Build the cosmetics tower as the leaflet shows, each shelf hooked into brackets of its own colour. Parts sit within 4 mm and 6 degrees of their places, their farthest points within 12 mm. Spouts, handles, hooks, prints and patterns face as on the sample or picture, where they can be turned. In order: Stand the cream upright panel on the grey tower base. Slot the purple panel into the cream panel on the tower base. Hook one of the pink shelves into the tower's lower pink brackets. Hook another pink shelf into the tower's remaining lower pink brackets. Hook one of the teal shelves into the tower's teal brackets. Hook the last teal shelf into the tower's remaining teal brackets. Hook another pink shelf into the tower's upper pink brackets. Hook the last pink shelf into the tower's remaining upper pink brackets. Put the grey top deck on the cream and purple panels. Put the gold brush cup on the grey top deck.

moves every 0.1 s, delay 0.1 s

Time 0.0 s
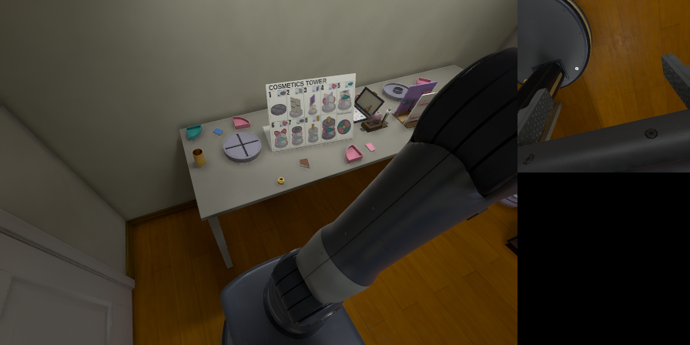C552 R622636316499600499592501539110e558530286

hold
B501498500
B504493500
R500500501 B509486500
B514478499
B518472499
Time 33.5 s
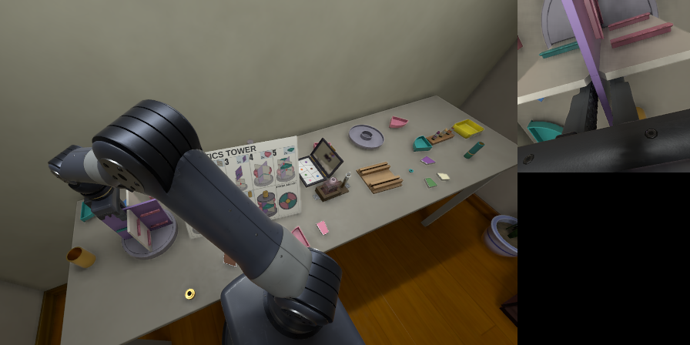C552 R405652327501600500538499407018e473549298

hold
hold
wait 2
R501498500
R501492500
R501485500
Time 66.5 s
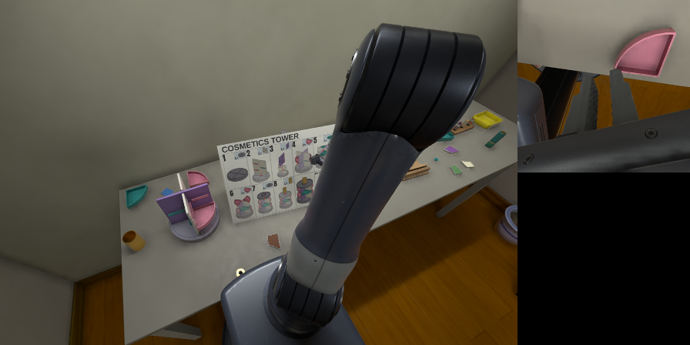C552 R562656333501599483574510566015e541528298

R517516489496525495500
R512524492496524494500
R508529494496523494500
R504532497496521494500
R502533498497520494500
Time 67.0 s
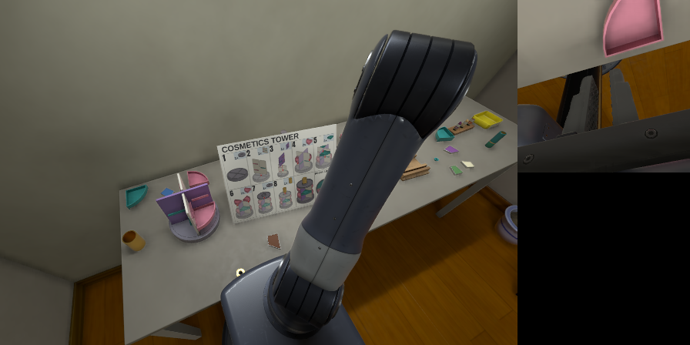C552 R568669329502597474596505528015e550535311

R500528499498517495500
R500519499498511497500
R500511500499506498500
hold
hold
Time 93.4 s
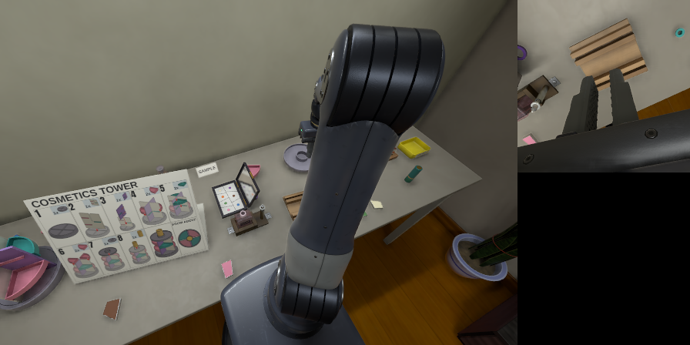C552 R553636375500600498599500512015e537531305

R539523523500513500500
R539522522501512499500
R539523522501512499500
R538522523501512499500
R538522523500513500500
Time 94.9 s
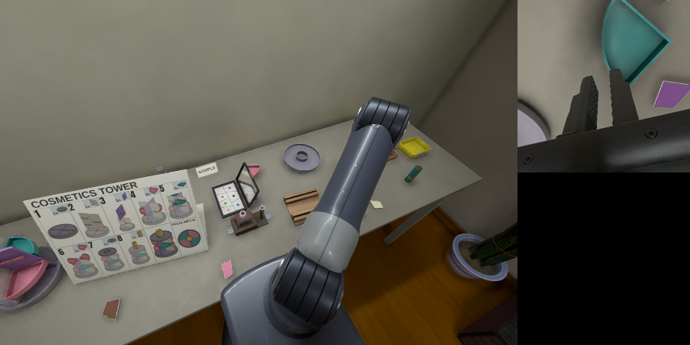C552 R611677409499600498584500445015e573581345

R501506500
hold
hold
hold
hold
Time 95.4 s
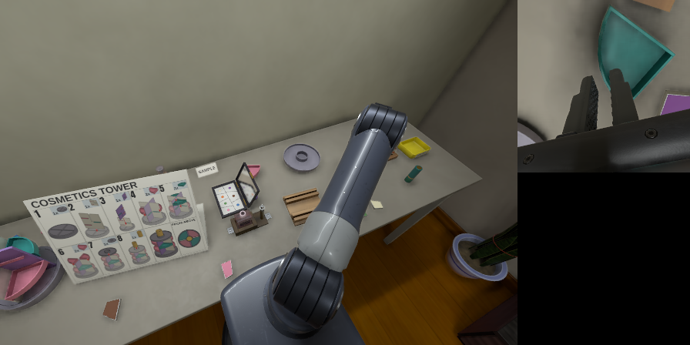C552 R612680410499600499582500443015e573581345

hold
hold
R499498499
hold
R499499500
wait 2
R499504499
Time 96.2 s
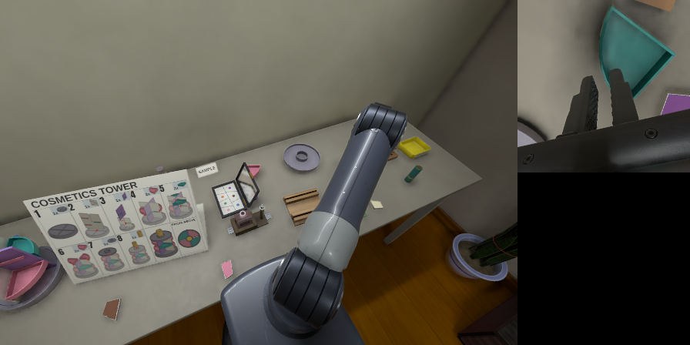C552 R611680410499600499582500443015e573581345

R499509498
R499514498
R499515499
R499513500
R499509500
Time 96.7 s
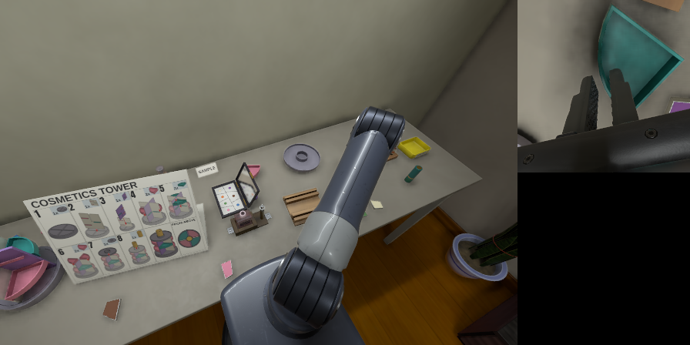C552 R611686410499600499582500443015e574585347

hold
R500500499
R500499499500500500485
hold
hold
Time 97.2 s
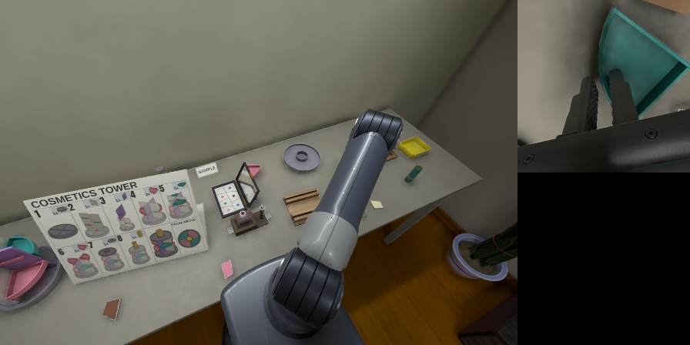C552 R611688410499600499582500443013e574586347

hold
hold
hold
R499492499
R499485499
R498476498500498499500
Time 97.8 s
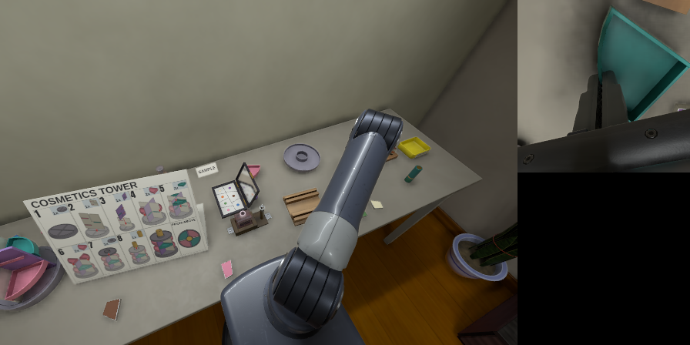C552 R611686410499600499582500443002e574584346

R495470496500494499500
R487465491500490500500
R478463484500488500500
R468468478500487500500
R462475475500486500500
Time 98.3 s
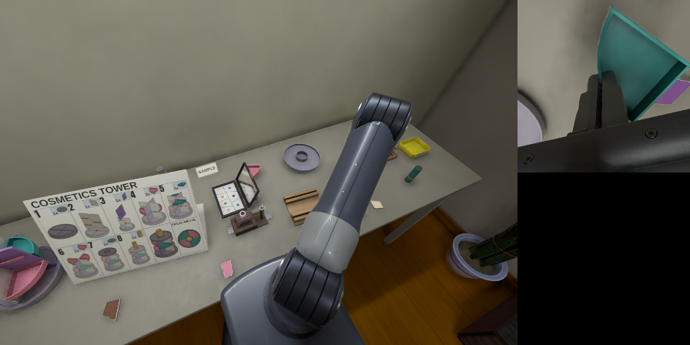C552 R604669405500600499590500457002e567565339

R459481473500486500500
R457485471500487500500
R456487471499487501500
R456487471499487501500
R458487471500487500500
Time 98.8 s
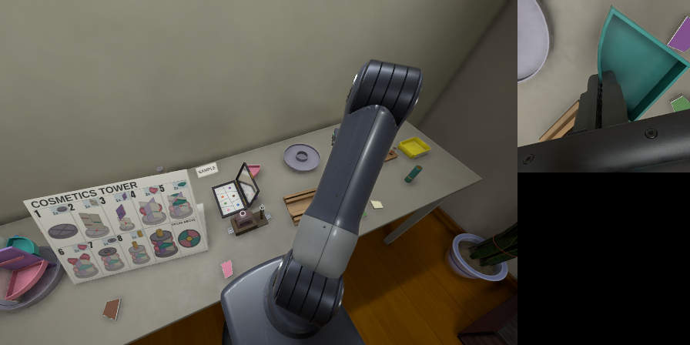C552 R584661392500600499598500479002e556550330

R456487471500486500500
R456487471500487500500
R457487471500487500500
R458487472500487501500
R456487471499487501500
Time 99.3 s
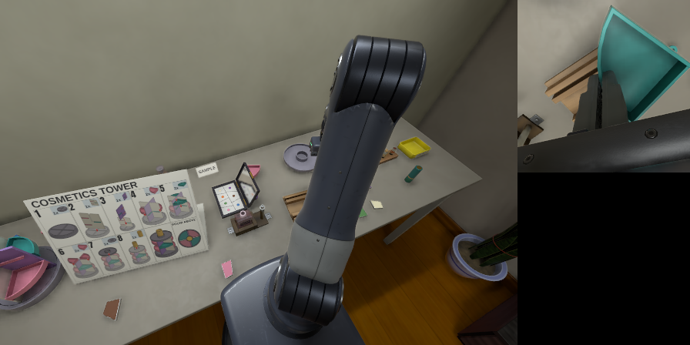C552 R561654377501600500600499504002e543537317

R457487471499487500500
R456487471500487500500
R457487472500487501500
R457487471500487501500
R458488472499487500500
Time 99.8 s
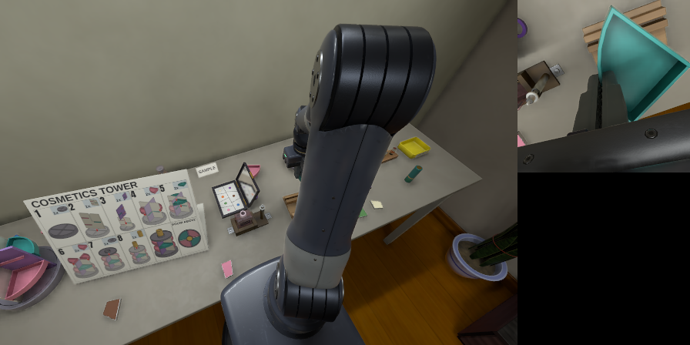C552 R535646360501600500595499530002e531527297

R456487472499487500500
R457487472500487501500
R458487472500487501500
R457487472500487501500
R456487472499487501500
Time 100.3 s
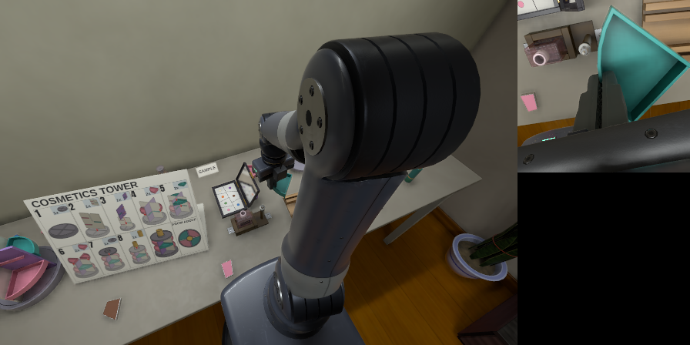C552 R514640346501600500586499551002e528525283

R457487472499487501500
R457487472499487501500
R456487472500486500500
R458487474500487500500
R459487475499488501500
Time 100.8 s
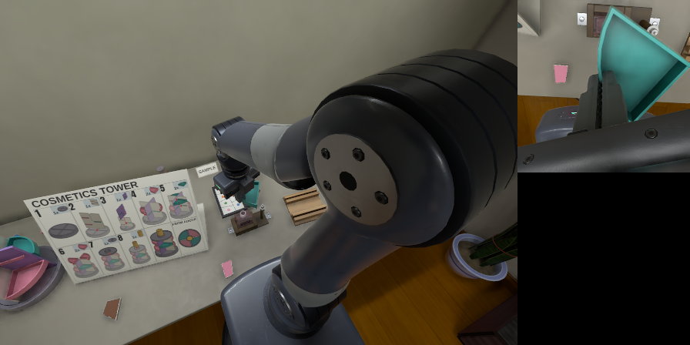C552 R491633330501600500571499571002e530524274

R463488477499489501500
R472491483499492501500
R484495491500495501500
R493497497
hold
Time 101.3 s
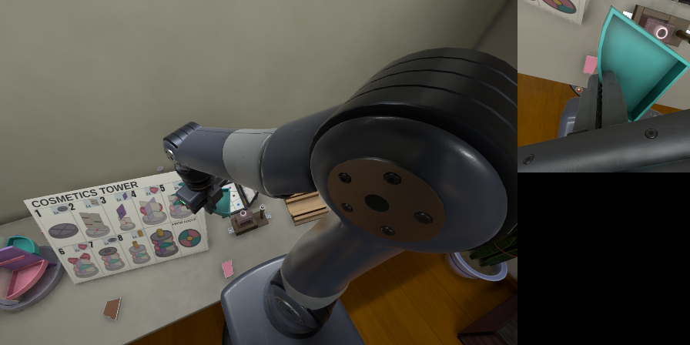C552 R474628320500600500557499582002e530524273

hold
hold
R500500500
hold
B500504500
B500512500
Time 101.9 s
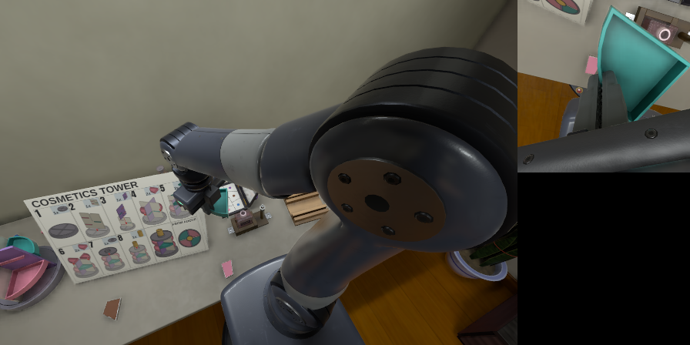C552 R474628319500600500557500582002e530524273

B500521500
B500528500
B500536500
B500542500
B500550500
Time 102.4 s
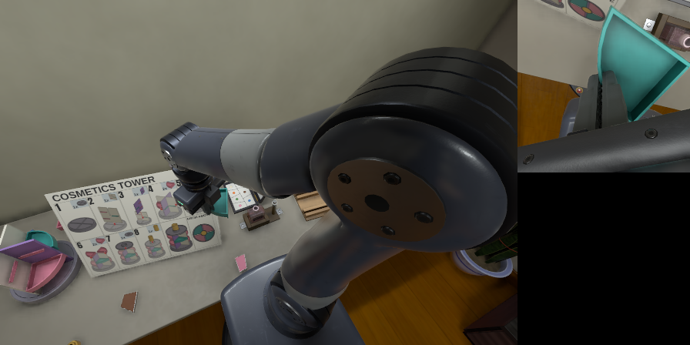C552 R474628319500600500557500582002e529524273

B500556500
B501560500
B501564500
B500568499
B500569499
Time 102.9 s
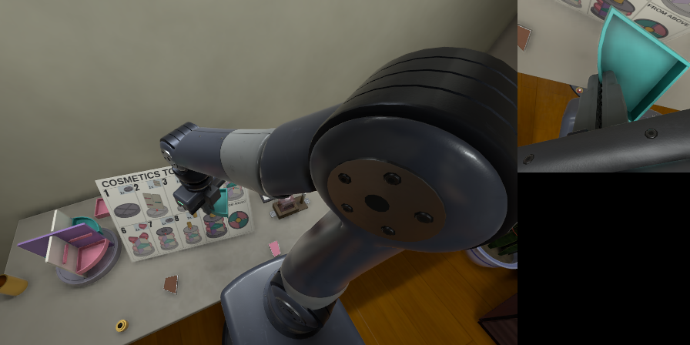C552 R474628319500600500557500582002e533524275

B500571500
B500570500
B500570500
B501570500
B501565500
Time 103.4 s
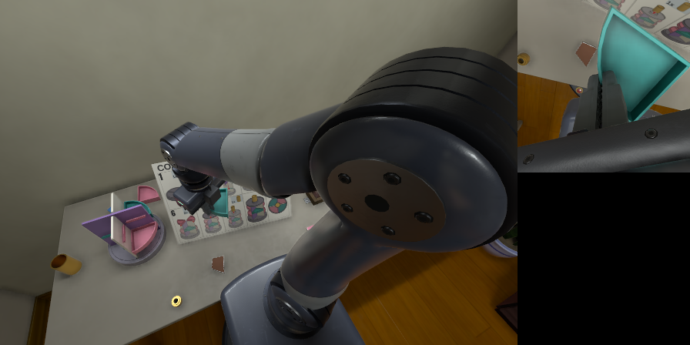C552 R474628320500600500557499582002e530524274

B500563500
B500557500
B500554500
B500547500
B500541500
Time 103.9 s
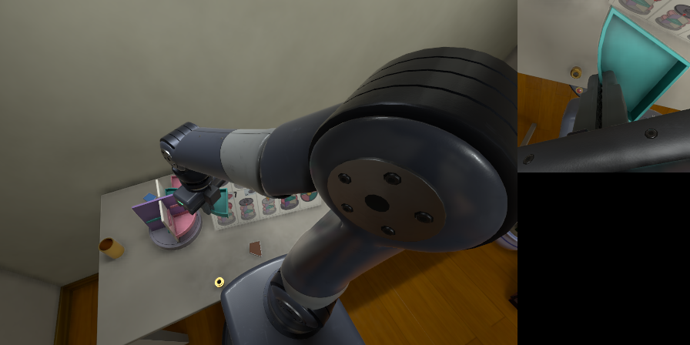C552 R474628319500600500557500582002e532524275

B500532500
B500524500
B500517500
B500509500
hold
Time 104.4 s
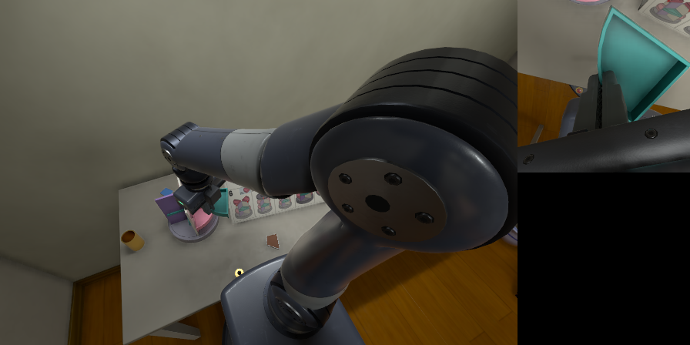C552 R474628320500600500557500582002e531524274

hold
hold
hold
R496500499500499500500
R490500497500498500500
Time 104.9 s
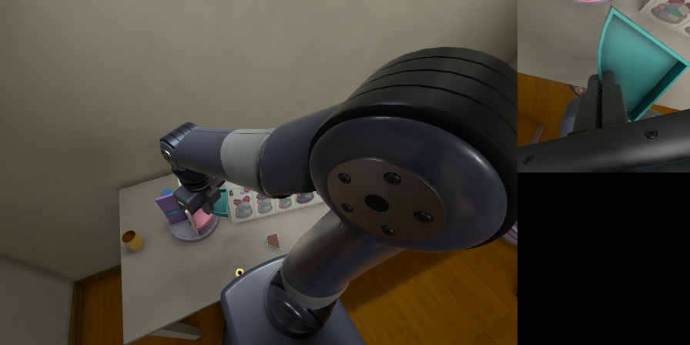C552 R474628319500600500557500582002e530524273

R479500494500496500500
R469500492500493500500
R461501490500491500500
R455502489500490500500
R455507491499490500500
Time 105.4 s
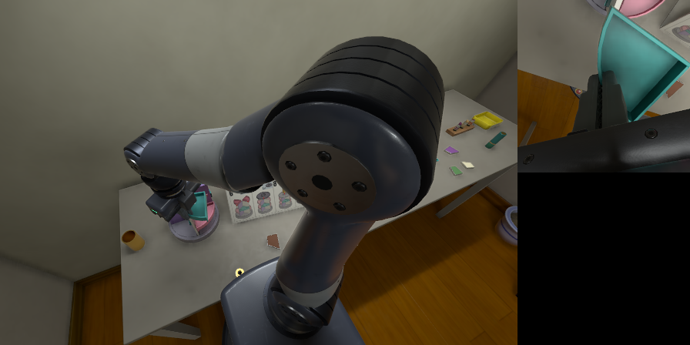C552 R455629314501600501545499589002e519525280

R456512494499491500500
R463520500500492501500
R474527506500493501500
R485535512500495501500
R495538516500497500500
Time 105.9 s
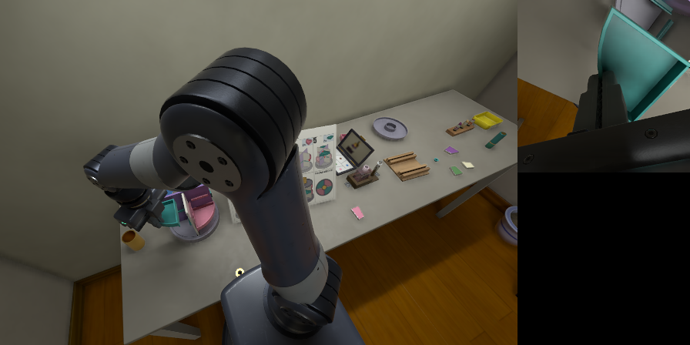C552 R438642315501600500532500595002e499531287

R502536516
R504528513
R504520508
R503514504
R502506501
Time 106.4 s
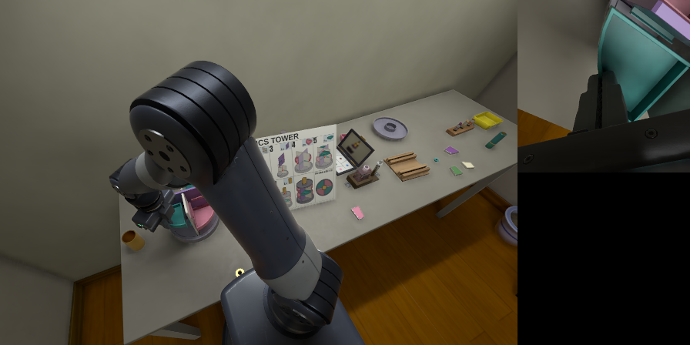C552 R439656321502600500531500595002e491536294

hold
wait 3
R502500500
hold
R502499500
hold
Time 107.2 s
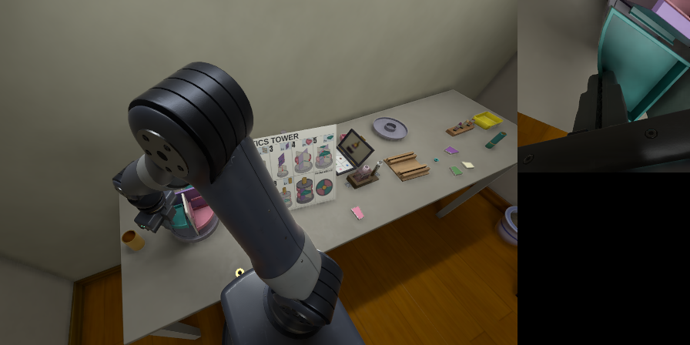C552 R439657321502600500531500595002e491536294

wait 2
R503503504
R504507508
R504509508
R503509504
R502509501
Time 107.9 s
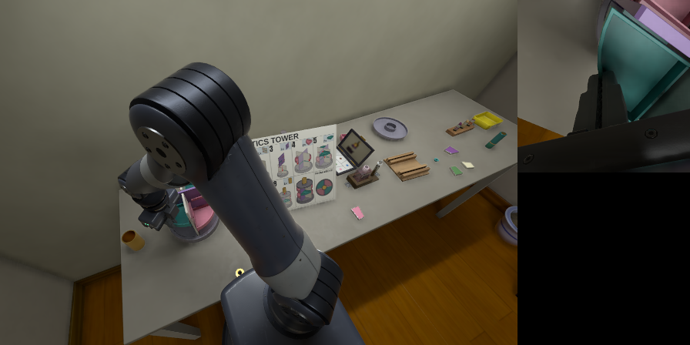C552 R440659323502600500531500595002e490537296

R501507501
R501504500
R501501500
hold
hold
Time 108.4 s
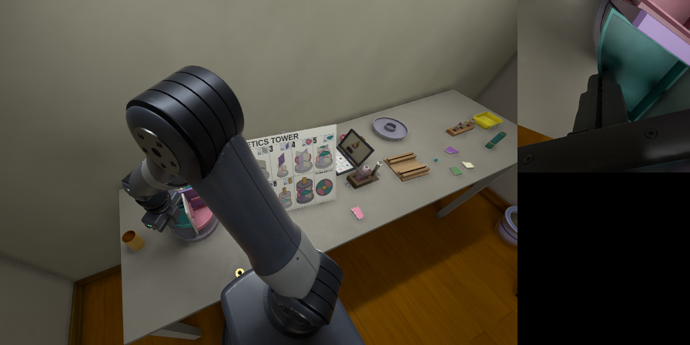C552 R440662324502600500531499595002e488538297

R501501500500500501510
hold
R501500500
hold
hold
hold
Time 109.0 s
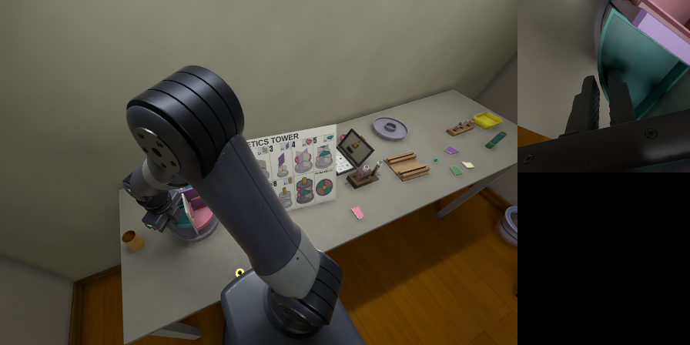C552 R440663324501600500531500595012e488538297

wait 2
R501496500
R501490500
R501480499
R501469498
R500461503
R501457512500501500500
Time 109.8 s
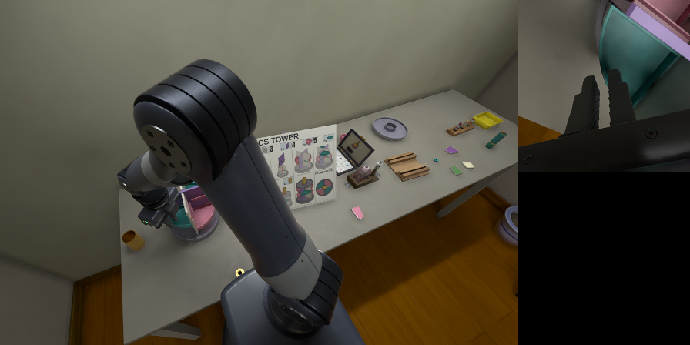C552 R440652324501600500531499595012e495534293

R502462525499502500503
R503470538499503500500
R504482547500504500500
R505493551501504500500
R506499554501503500500
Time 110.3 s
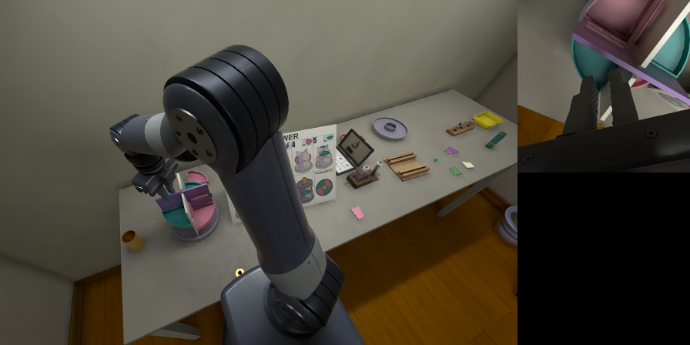C552 R441637339501600499535500594015e499533296

R506501554500503500500
R506503554500504500500
R506504553501504500500
R505508551501504500500
R505514549501504500500
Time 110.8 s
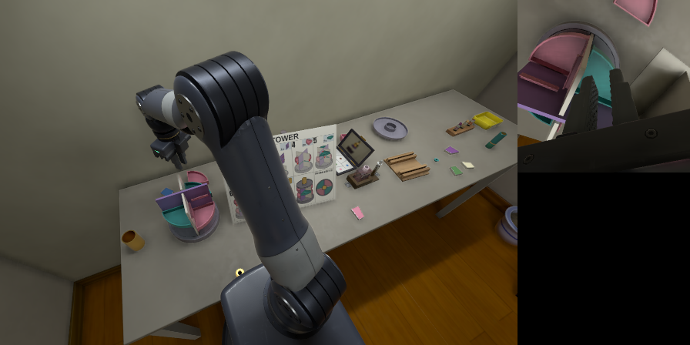C552 R444638368501600499542500591015e495541312

R505522545500504500500
R504527536500504501500
R503533527501503501500
R502536519501503500500
R501538512501503500500
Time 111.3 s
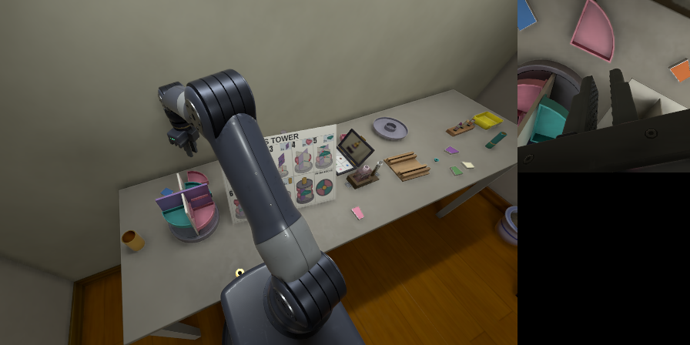C552 R445653391500600499548501588015e490557330

R501540507501503500500
R501540502
R501538500500502501500
R501533499
R501522500
